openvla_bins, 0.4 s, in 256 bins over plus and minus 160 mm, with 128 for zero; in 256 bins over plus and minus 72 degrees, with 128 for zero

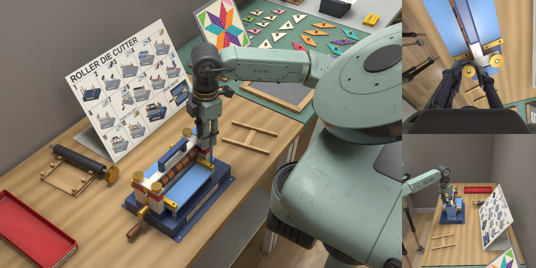R 9 8 1222, -1 73 69, -53 -59 61, 33. Base. Camera 1022, 1 -73 -68

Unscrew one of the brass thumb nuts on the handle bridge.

128 128 128 128 129 129 46 128 128 128
